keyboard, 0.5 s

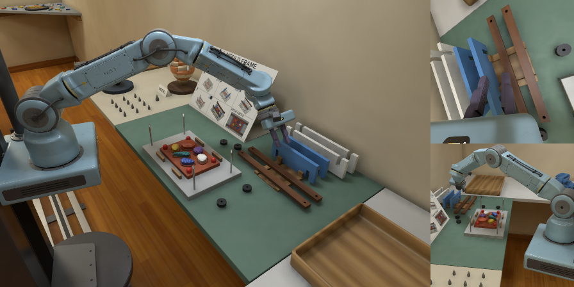R 207 532 821, 36 79 -49, -90 17 -39, 24. Base. Camera 657, 0 55 84, 100 0 0

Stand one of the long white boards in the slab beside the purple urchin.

> d18 s5 k4 q6 j2
